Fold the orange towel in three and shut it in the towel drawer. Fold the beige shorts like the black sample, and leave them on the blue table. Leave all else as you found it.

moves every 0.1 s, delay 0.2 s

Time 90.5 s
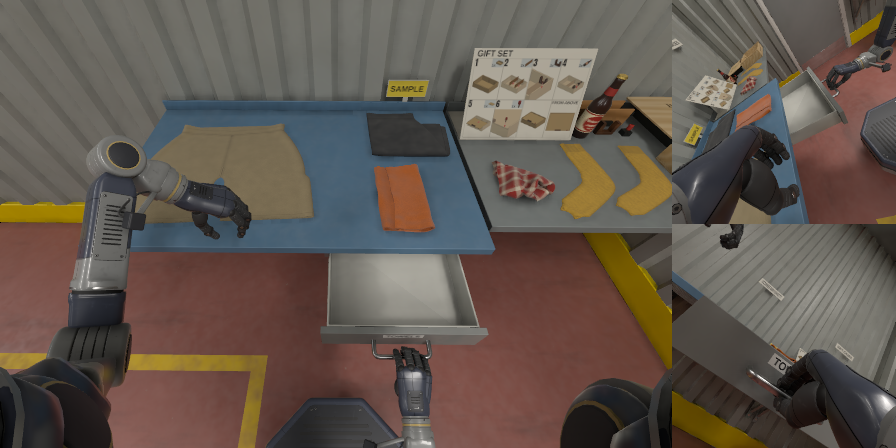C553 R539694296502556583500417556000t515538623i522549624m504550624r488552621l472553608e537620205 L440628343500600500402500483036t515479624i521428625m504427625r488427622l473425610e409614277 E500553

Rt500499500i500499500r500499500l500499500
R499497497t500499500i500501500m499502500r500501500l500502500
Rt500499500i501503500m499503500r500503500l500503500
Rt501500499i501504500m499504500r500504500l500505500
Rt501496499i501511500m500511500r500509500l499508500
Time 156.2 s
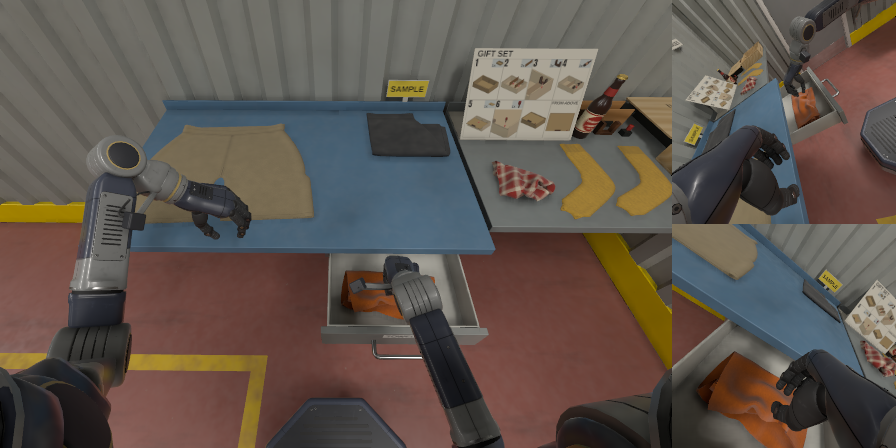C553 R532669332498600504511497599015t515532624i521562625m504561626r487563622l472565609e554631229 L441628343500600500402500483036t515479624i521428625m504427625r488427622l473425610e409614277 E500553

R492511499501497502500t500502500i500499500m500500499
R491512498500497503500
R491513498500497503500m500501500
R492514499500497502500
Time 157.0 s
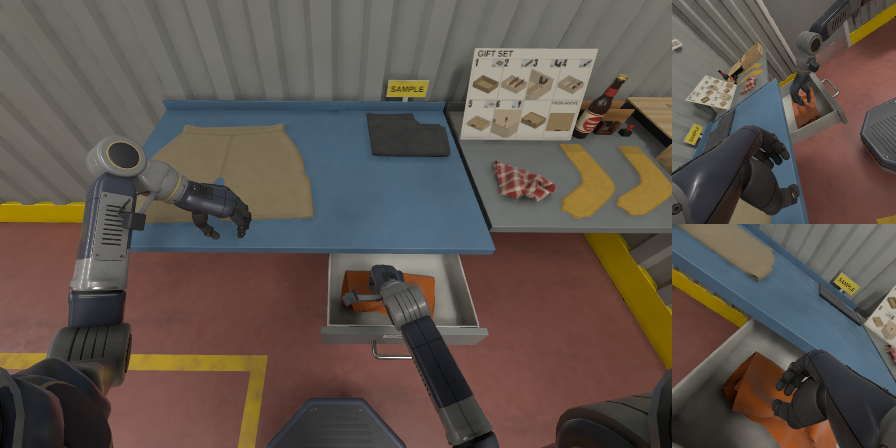C553 R524680331491600504503496600012t515533624i521560626m504561625r487561621l472563609e555631229 L441628343500600500402500483036t515479624i521428625m504427625r488427622l473425610e409614277 E500553

R494514498500500501500
R496514498
R497514498
R497512498
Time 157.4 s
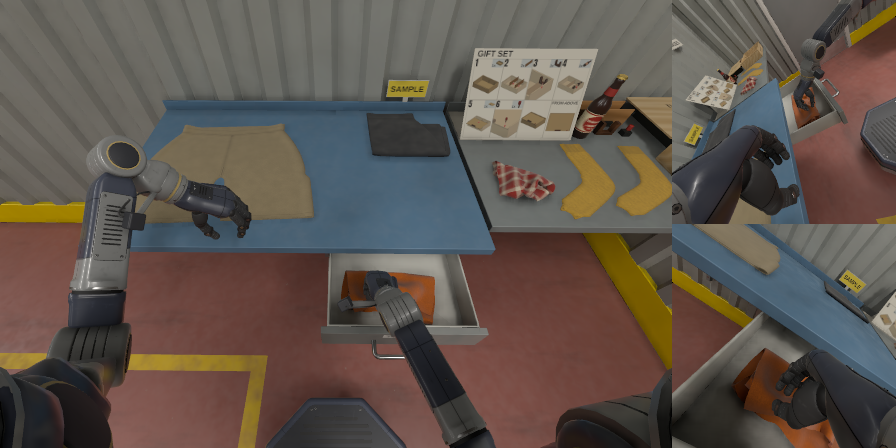C553 R521686331490599504502496600012t515533624i521560626m504561625r487561621l472563609e555631229 L441628343500600500402500483036t515479624i521428625m504427625r488427622l473425610e409614277 E500553

R497510498
R498508498
R499506499
R500504499
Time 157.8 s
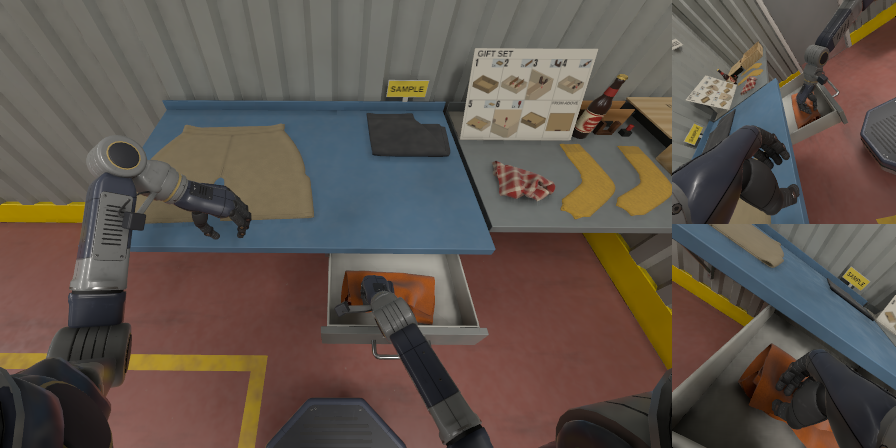C553 R520691330490599504502496600012t515533624i521560626m504561625r487561621l472563609e555632230 L441628343500600500402500483036t515479624i521428625m504427625r488427622l473425610e409614277 E500553

Rm500500501
Rr500500501
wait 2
R499500499
R498501499r500501500
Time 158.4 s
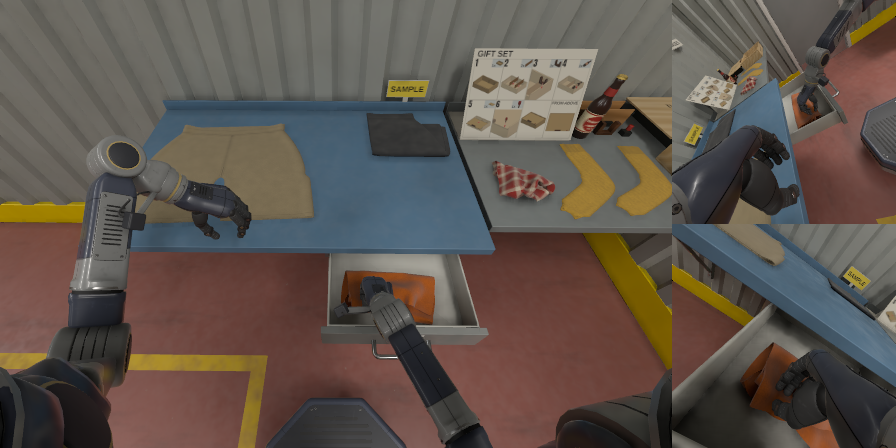C553 R520693331490599504502496600012t515533624i521560626m504560625r487560622l472563609e555632230 L441628343500600500402500483036t515479624i521428625m504427625r488427622l473425610e409614277 E500553

R496501499
R494500498i500501500
R493500498
R492500499
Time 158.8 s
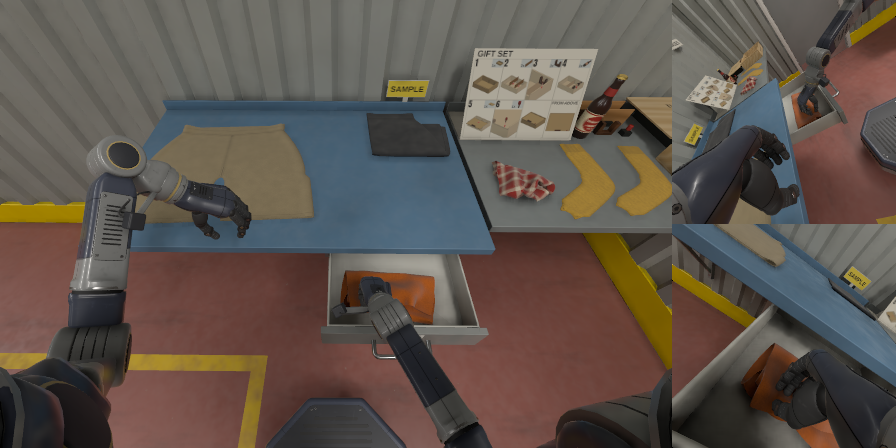C553 R518693330490599504502496600012t515533624i521560625m504560625r487561622l472563609e555632231 L441628343500600500402500483036t515479624i521428625m504427625r488427622l473425610e409614277 E500553

R492501499
R493501499
R493500499r500501499
R494500499
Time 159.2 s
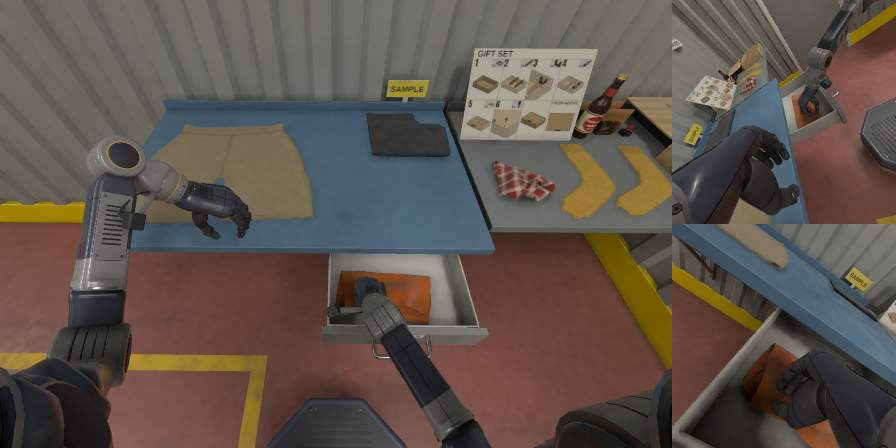C553 R515693330490599504502496600012t515533624i521560625m504560625r487561622l472563609e555632232 L441628343500600500402500483036t515479624i521428625m504427625r488427622l473425610e409614277 E500553

R496501499
R497500499r500500501
R498500499i501500500
hold
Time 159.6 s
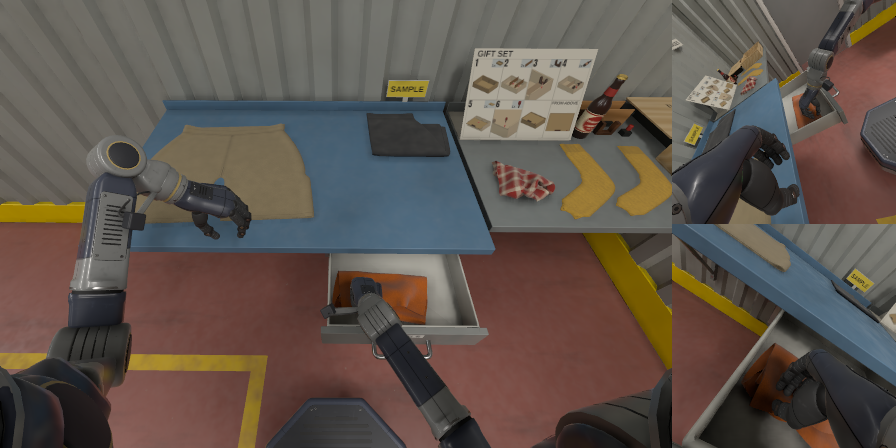C553 R512693330490599504502496600012t515533624i521561625m504560625r487561621l472563609e555632233 L441628343500600500402500483036t515479624i521428625m504427625r488427622l473425610e409614277 E500553

hold
hold
R501497499m500500499 L505501498t500497500i500504500m500504500r500504500l500503500
R501494499 L509502497500499500500t500489500i500512500m500512500r500512500l500511500
R501492499i499500500 L513503497t500489500
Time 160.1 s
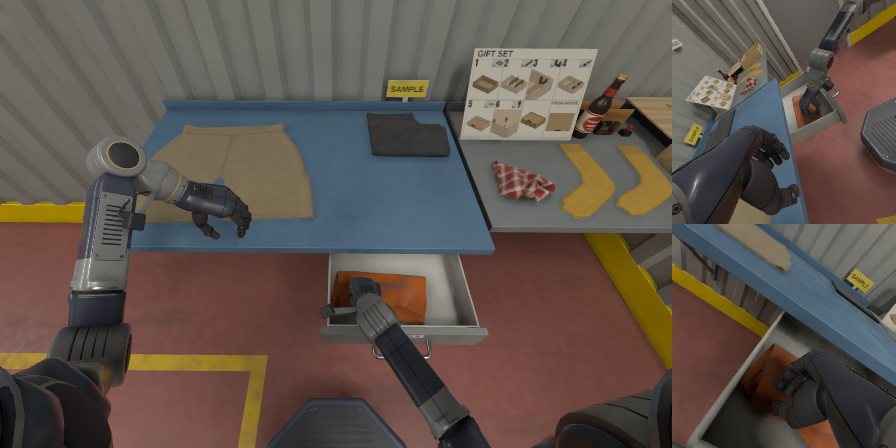C553 R512693330490599504502496600012t515533624i522560625m504560625r487561622l472563609e555632233 L441628343500600500402500483036t515479624i521428625m504427625r488427622l473425610e409614277 E500553

R501490499 L515504497500499500500t500497500i500502500m500501500r500505500l500506500
R502488499m500500501 L517505496t502484495i499508497m500504498r500502500l500503500
R503487499 L519506495501499500500t500499500i500501500m500501500
R504487500 L522507495500498500500t501489497i500508498m500505499
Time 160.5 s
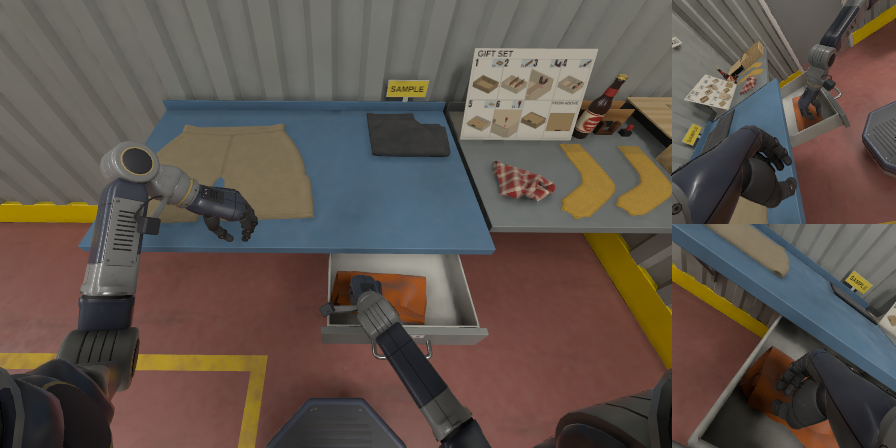C553 R512688330490599504502496600012t515533624i521560625m504560625r487561622l472563609e555632232 L447630342500600500402500481016t515468623i521438625m504436625r488438622l473436610e412617276 E500553

R505488499 L524508495500498500500t502482492i500512496m500507498
R506490499500500499500 L525509495500498500500t500502501i500499500m499500500
R508492500 L526510494501498500500t500496499i500501500m500501500
R513494500500500498500 L528512494500498500500t499511504i500495502m500497502
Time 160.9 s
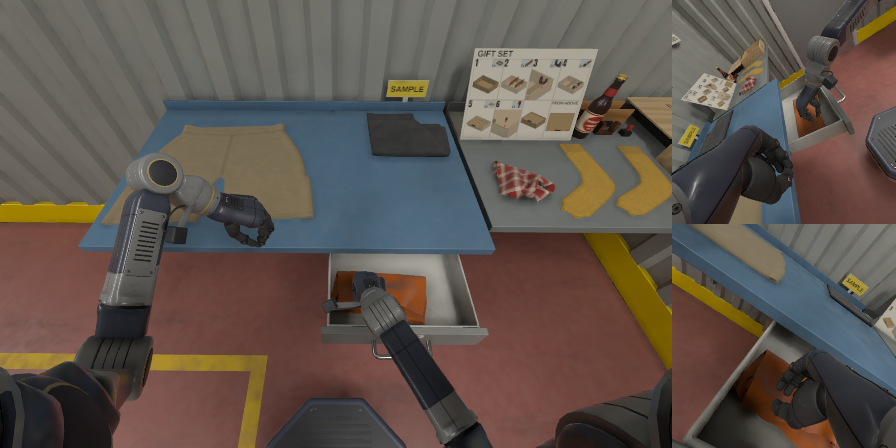C553 R514684330490599504502496600012t515533624i521560625m504560626r487561622l472563609e556632231 L456634340500600500402500479000t516455620i521446623m504443623r488439622l473437610e415619274 E500553

R518495498500500497500 L529512494500497500500t499508503i500496502
R524496498500500496500 L530513494500497500500
R528496498500500496500 L531514493501497500500
R531497498500500496500 L532515493501497500500
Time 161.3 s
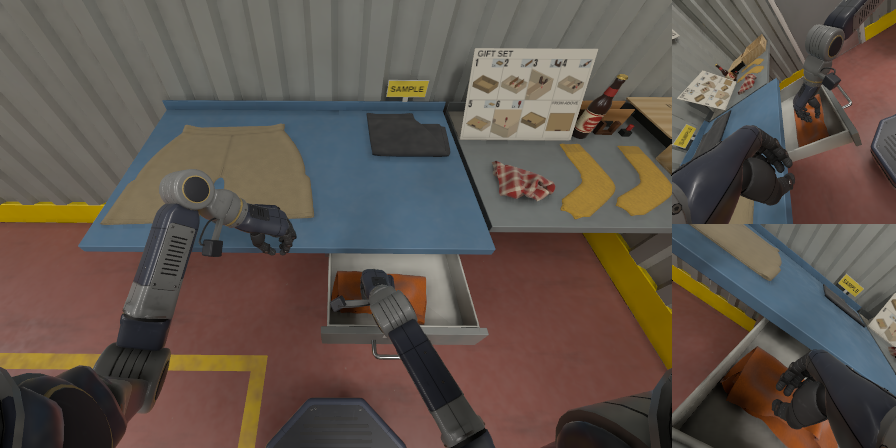C553 R520681330494600504502496600012t515533624i521560625m504560626r487561622l472563609e555631230 L468639338500600499403500475009t515465624i521441625m504440625r488439622l473437610e421623272 E500553

R532498498500500497500 L532516493500497500500
R531499498500500497500 L534517493500497501500e509504496
R529500499 L536519493501497502500e509504498
R529501499 L537519493501496502500
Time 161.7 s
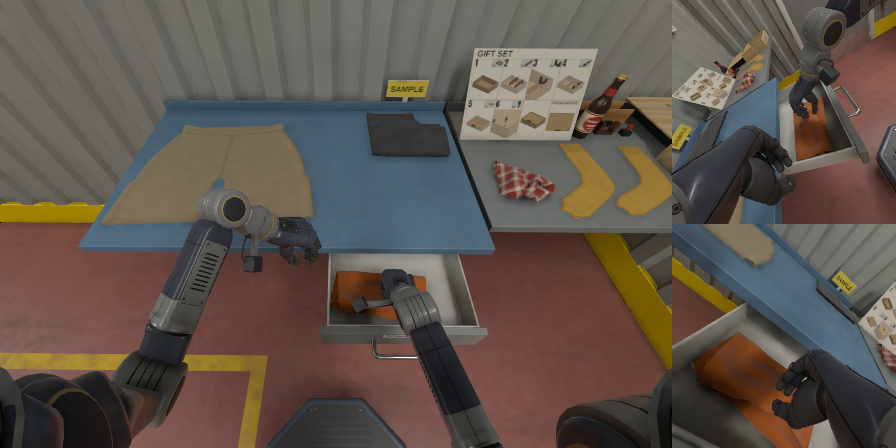C553 R534680329499600504502496600012t515533624i521560625m504560626r487561622l472563609e554631226 L482646336500600499405499470012t515467624i521440626m504440625r488439622l473437610e426626269 E500553

R530502499 L538520493500496502500
R528504499 L536521493500496502500
R524506499 L533521493501496501500
R518506499 L527521494501497501500
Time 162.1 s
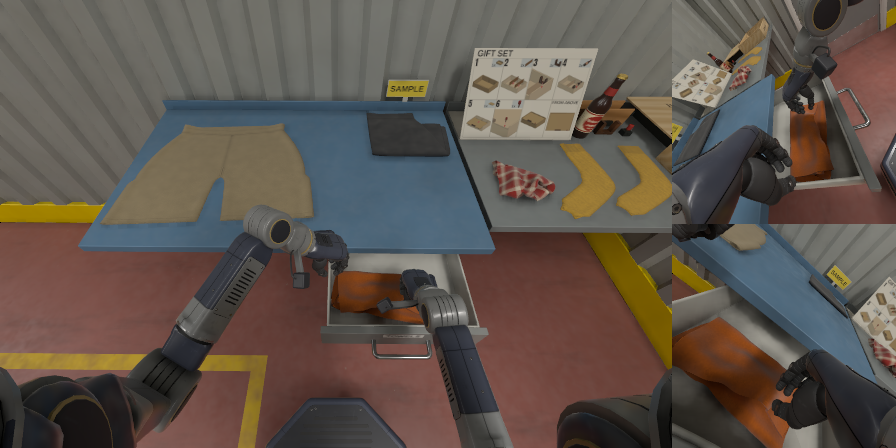C553 R548681329500600504502496600012t515533624i521560625m504560626r487561622l472563609e553630223 L500656333495600499407495464012t515467624i521440626m504440625r488439622l473437610e432628269 E500553

R512506499e503500500 L520522496501497502500
R506506499e503500500 L511522498501497501500
R503507499 L505522499
R502508499 L502521499
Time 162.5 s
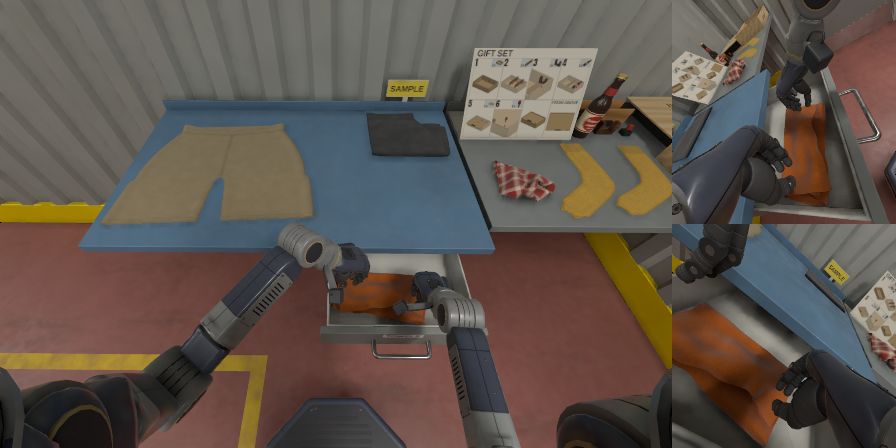C553 R554684329500600504502496600012t515533624i521560625m504560626r487561622l472563609e553630223 L509665331493600500408493460012t515467624i521440626m504440625r488439622l473437610e435628269 E500553

R502509499 L501521499
R501509499 L501521499
R501509499 L501520499
R500509499 L500519499
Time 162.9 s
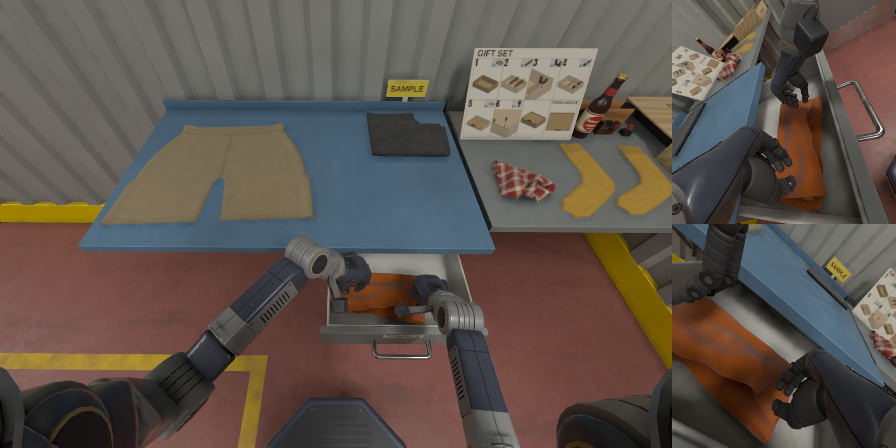C553 R555688329500600503502497600012t515533624i521560625m504560626r487561622l472563609e553630223 L510674331493600500409494460012t515467624i521440626m504440625r488439622l473437610e436629267 E500553

R500508499 L500518499
R500507500 L500517499
R500506500 L500515499
R500506499 L500514499
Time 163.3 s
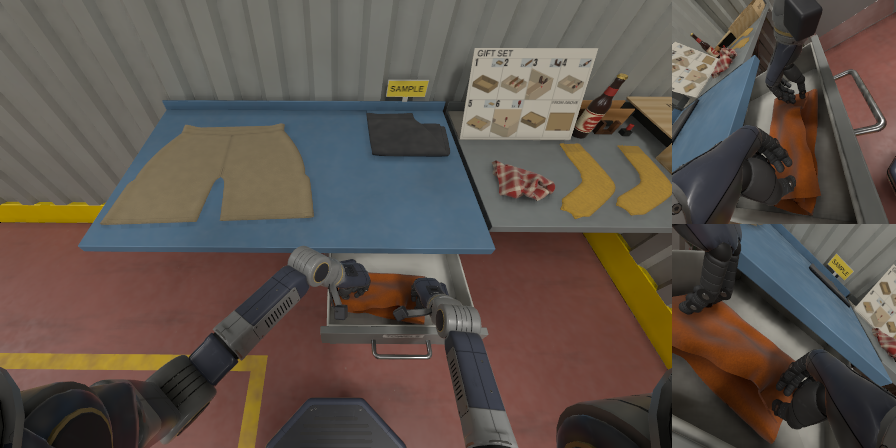C553 R555692329500600503502497600012t515533624i521560625m504560626r487561622l472563609e553630224 L510683331493600500409494460012t515467624i521440626m504440625r488439622l473437610e437629266 E500553

R500504499 L500513499
R500502499 L500511499
L500510500
L500509500
